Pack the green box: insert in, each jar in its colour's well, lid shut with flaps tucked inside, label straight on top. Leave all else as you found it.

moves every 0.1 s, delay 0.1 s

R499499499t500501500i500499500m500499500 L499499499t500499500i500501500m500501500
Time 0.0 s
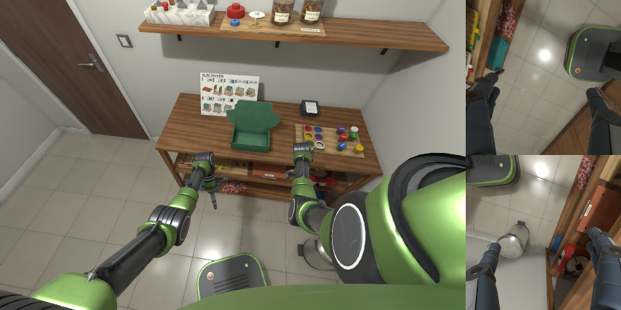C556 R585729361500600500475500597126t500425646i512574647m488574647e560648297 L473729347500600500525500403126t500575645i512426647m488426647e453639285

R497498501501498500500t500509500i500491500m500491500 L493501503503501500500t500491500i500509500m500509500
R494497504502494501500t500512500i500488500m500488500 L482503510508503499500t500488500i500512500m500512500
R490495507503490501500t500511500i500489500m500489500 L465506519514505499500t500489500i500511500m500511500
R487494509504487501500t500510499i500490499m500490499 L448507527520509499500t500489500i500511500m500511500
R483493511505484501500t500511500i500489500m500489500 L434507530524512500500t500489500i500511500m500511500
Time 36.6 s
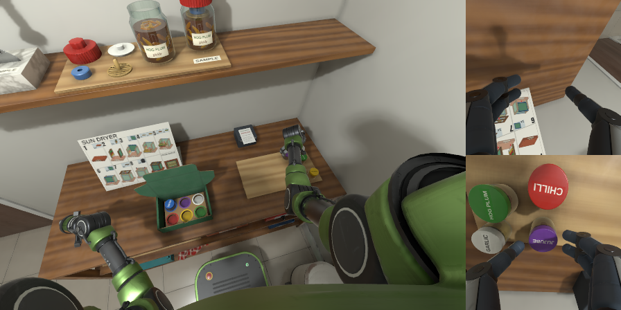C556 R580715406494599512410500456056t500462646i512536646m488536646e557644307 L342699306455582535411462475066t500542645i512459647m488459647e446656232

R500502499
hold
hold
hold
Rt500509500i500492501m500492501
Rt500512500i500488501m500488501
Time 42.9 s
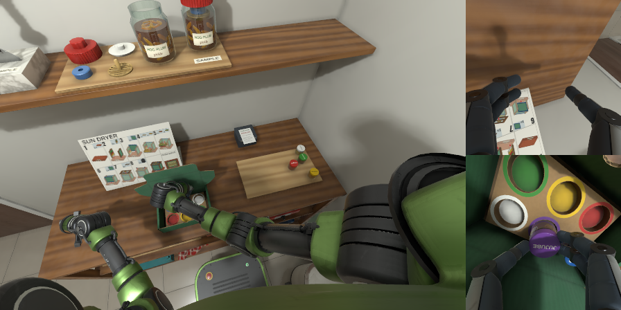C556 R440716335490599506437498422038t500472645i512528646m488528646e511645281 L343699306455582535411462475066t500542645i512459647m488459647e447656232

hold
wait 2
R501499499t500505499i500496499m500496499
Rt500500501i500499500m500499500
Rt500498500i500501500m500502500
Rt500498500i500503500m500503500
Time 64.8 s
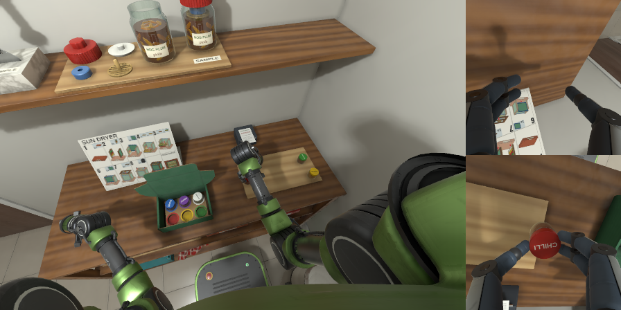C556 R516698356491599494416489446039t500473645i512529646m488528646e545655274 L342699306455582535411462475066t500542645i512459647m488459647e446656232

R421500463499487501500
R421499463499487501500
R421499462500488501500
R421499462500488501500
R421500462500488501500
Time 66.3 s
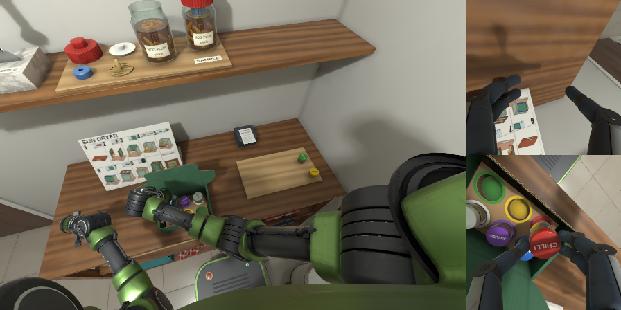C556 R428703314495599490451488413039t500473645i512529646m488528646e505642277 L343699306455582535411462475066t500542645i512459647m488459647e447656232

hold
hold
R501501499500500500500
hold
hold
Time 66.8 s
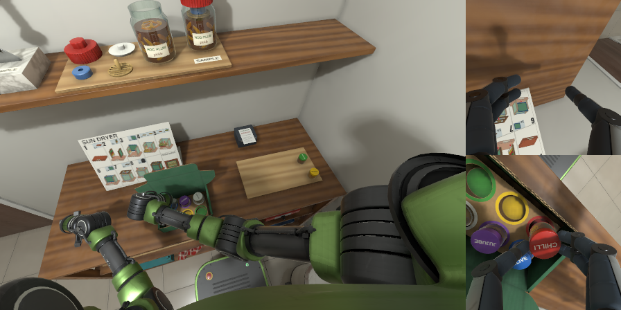C556 R427710314494599489452488413039t500473645i512529646m488528646e503641277 L343699306455582535411462475066t500542645i512459647m488459647e447656232

hold
R502503500
R503508501499500501500
R503513501
R502515501
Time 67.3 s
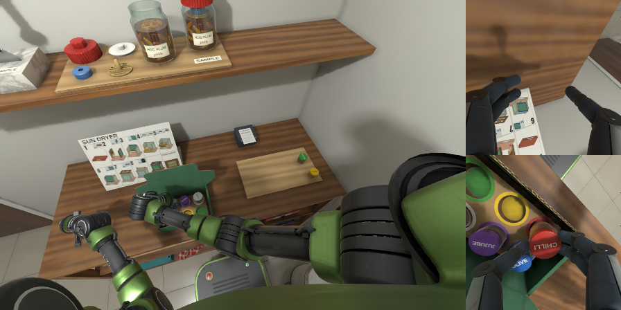C556 R428712314494599489452487413039t500473645i512529646m488528646e503641278 L343699306455582535411462475066t500542645i512459647m488459647e447656232

R502516500
R501515500
R502511499
hold
R501501499
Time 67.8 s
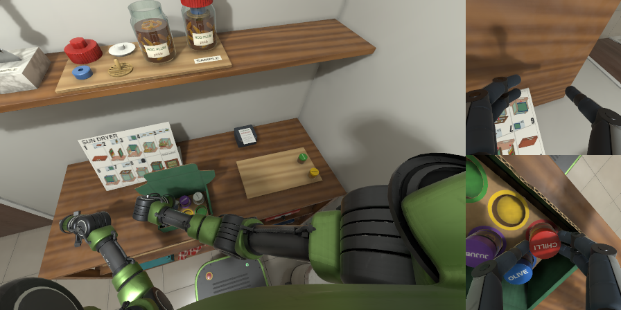C556 R428718314494599488452487413039t500473645i512529646m488528646e502640278 L343699306455582535411462475066t500542645i512459647m488459647e447656232

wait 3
Rt500505499i500496499m500496499
Rt500501500i500501500m500500501
Rt500499500i500502500m500502500
Rt500497500i500503500m500503500
Ri500503500m500503500
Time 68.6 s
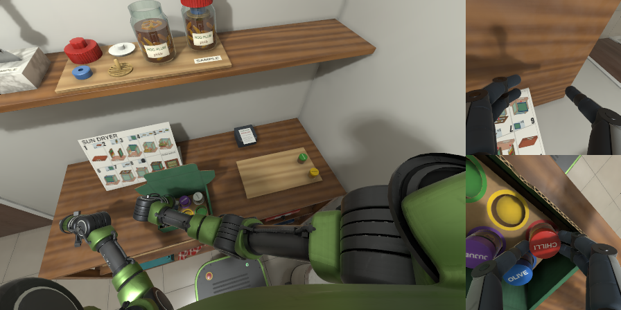C556 R428719314494599488452487413041t500471645i512529646m488530647e502640278 L343699306455582535411462475066t500542645i512459647m488459647e447656232

Rm500502500
Ri500503500m500500499
Ri500504500
R501491499
R501476499i500504500
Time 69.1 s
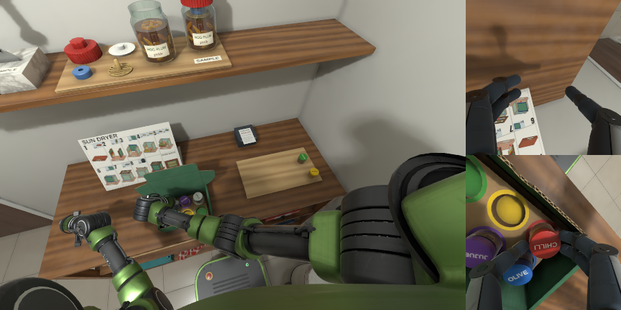C556 R428719314494599488452487413045t500469645i512531646m488531646e502640278 L343699306455582535411462475066t500542645i512459647m488459647e447656232

R509464502m500500501
R522461506500502500500t500498500i500499500m500501501
R541469512500503500500
R560481518500505500500
R573491523500506500500t500499500
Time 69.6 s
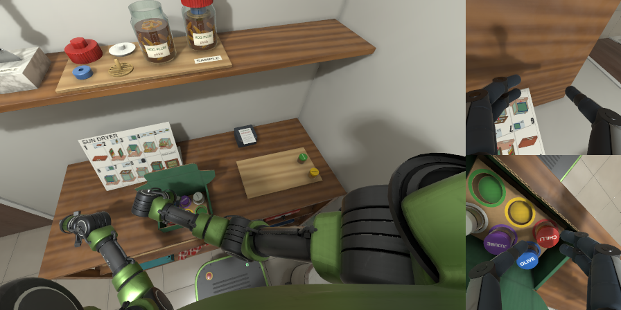C556 R433707316494599489450487414048t500468645i512533646m488532646e509644277 L343699306455582535411462475066t500542645i512459647m488459647e447656232

R581497525500506500500
R583499525500506499500
R583500525500507499500
R582499525501507499500m500501500
R582500525501507500500
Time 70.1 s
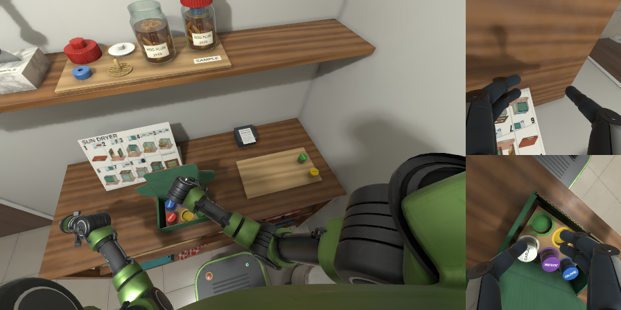C556 R464705327492599489443487419048t500467645i512532646m488532646e532653273 L342699306455582535411462475066t500542645i512459647m488459647e446656232

R583499526501506500500
R583500526500506499500
R583500525500507499500
R582500525501507499500
R582499525501507499500
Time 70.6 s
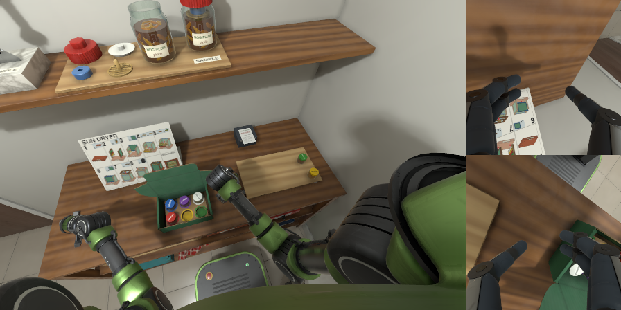C556 R497705338491599490436486424048t500467645i512532646m488533646e548655266 L342699306455582535411462475066t500542645i512459647m488459647e446656232

R582499525501507499500
R582500526501507499500
R582500526501506499500
R583500526501506499500
R583500526501506499500
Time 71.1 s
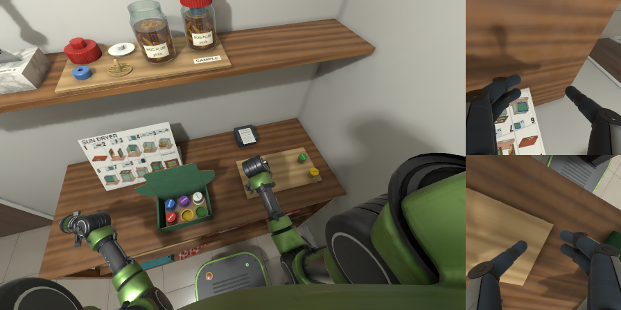C556 R531705349490599491429487431048t500467645i512532646m488533646e551656260 L342699306455582535411462475066t500542645i512459647m488459647e446656232

R583500526500507499500
R583499527500507499500
R583499527501507499500
R583499527501506499500
R583499527501506499500
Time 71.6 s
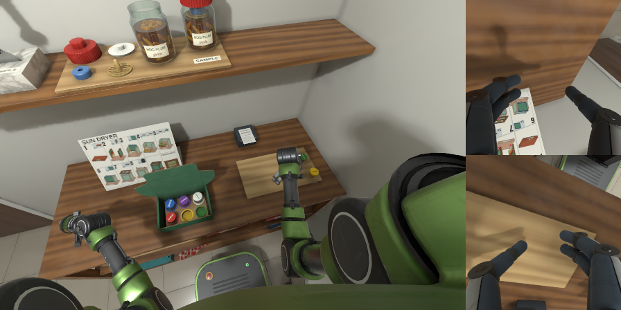C556 R564705360489599492423487438048t500467645i512532646m488533646e551655267 L342699306455582535411462475066t500542645i512459647m488459647e446656232

R583499526500507499500
R580499526501507499500
R575499524501506499500
R564499521501505499500
R552499517500504499500
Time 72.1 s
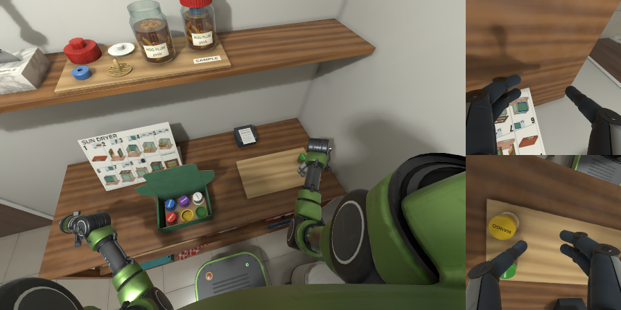C556 R597705370489599493417487445048t500467645i512532646m488533646e559653283 L342699306455582535411462475066t500542645i512459647m488459647e446656232

R536498511500503499500
R520498506
hold
hold
hold
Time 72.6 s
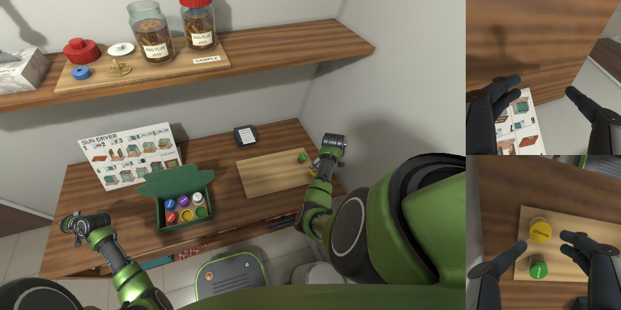C556 R611705375489599493415487449048t500467645i512532646m488533646e565649292 L342699306455582535411462475066t500542645i512459647m488459647e446656232

R500499499
R500501499t500495500i500504500m500504500
R499510499
R499520499
R499525499t500499500
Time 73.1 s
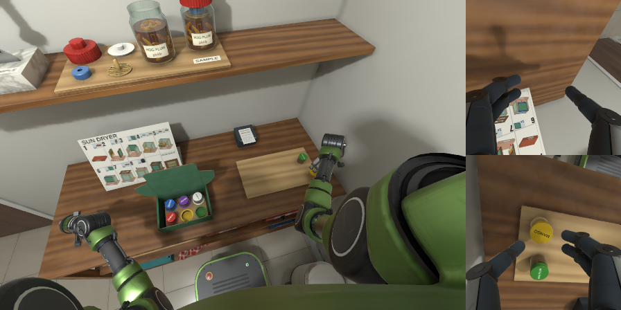C556 R611706375489599494415488449055t500463645i512535646m488535646e565649292 L342699306455582535411462475066t500542645i512459647m488459647e446656232

R499525499
R500523499
R500521499
R500514499
hold
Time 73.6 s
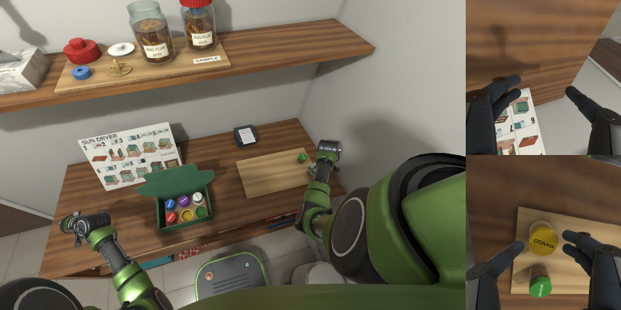C556 R611716375489599493415488449056t500462645i512536646m488536646e565649292 L342699306455582535411462475066t500542645i512459647m488459647e446656232

hold
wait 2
Rt500508500i500492500m500492500
Rt500512500i500488500m500488500
Rt500512500i500488500m500488500
Rt500501500i500499500m500499500
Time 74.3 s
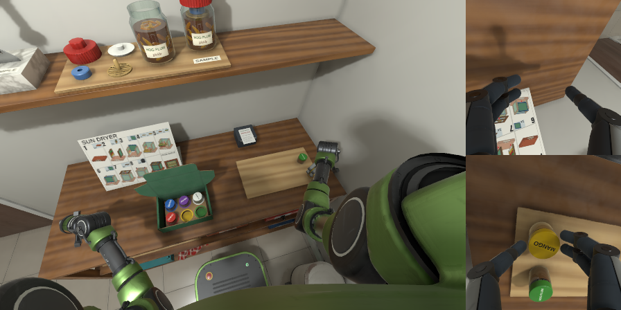C556 R611718375489599494415488449045t500469645i512530646m488531646e565649292 L342699306455582535411462475066t500542645i512459647m488459647e446656232

Rt500503498i500498499m500499499
R500500499t500508497i500495498m500495498
Rt500511497i500493498m500493498
Rt500509498
R500490499t500510498i500492499m500492499
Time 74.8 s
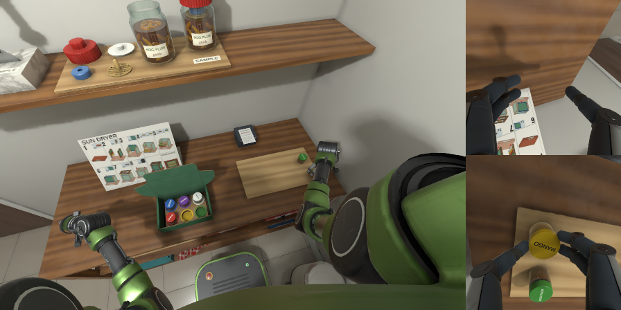C556 R611718375489599494415488449039t500472645i512528646m488528646e565649292 L342699306455582535411462475066t500542645i512459647m488459647e446656232

R500474499
R499458498
R497447498
R483450493500499500500
R462463486500497500500
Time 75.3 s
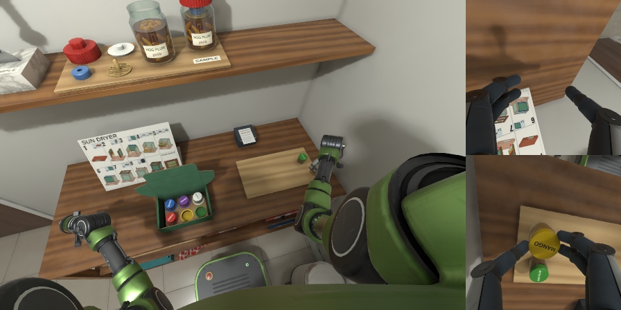C556 R611705375490599494415488449038t500472645i512528646m488528646e565650291 L342699306455582535411462475066t500542645i512459647m488459647e446656232

R440479479500495500500
R427490475500494500500
R420496473500494500500
R417499471500494501500
R417499471499494501500
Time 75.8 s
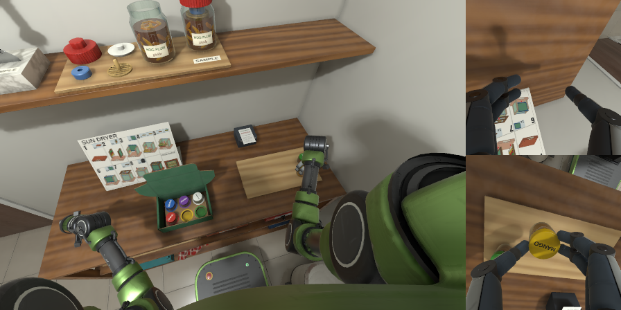C556 R585698367491599494419489443038t500472645i512528646m488528646e556654279 L342699306455582535411462475066t500542645i512459647m488459647e446656232

R417500471499494501500
R418500472500494501500
R417500471500494501500
R417500471500494501500
R417500471500494501500
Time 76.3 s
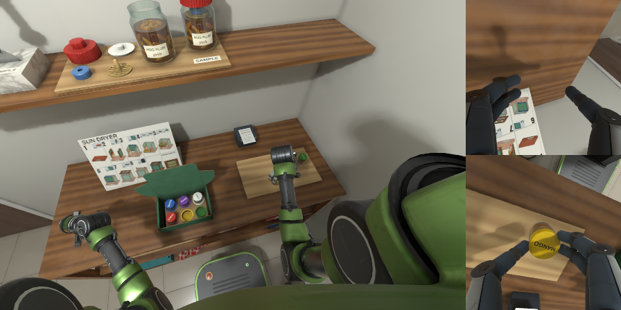C556 R551698355491599493424489436038t500472645i512528646m488528646e551656264 L342699306455582535411462475066t500542645i512459647m488459647e446656232

R417500472500494501500
R417500472499494501500
R416500472499494501500
R416500472499494501500
R416500472500493501500
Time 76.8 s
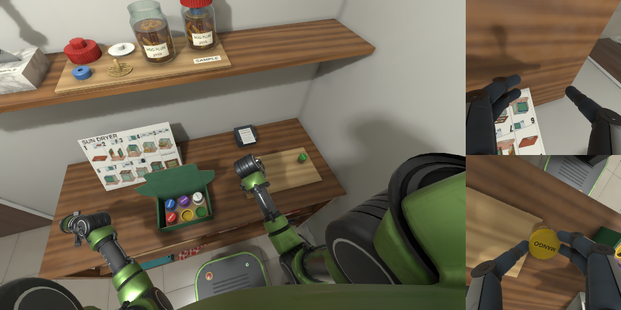C556 R517698344492599492430489430038t500472645i512528646m488528646e551656261 L342699306455582535411462475066t500542645i512459647m488459647e446656232

R416500471500493501500
R416500471500494501500
R416500471499494501500
R416500472499494501500
R416499472499494501500
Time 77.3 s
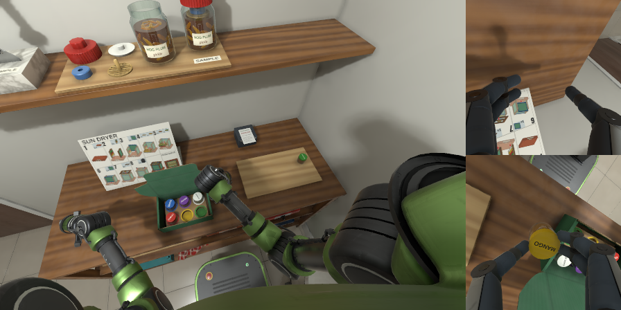C556 R483698332493599491436489424038t500472645i512528646m488528646e543655269 L342699306455582535411462475066t500542645i512459647m488459647e446656232

R416499472500494501500
R417499472500494501500
R427504475500494501500
R444513480
R464524487499497501500
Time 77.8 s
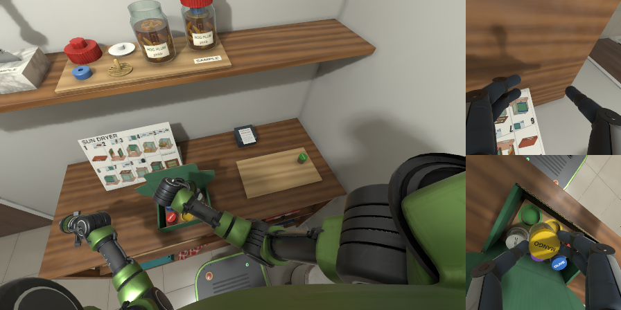C556 R451699321494599491443489419038t500472645i512528646m488528646e524650275 L343699306455582535411462475066t500542645i512459647m488459647e447656232

R482533493
R494531497
R499520499
hold
hold
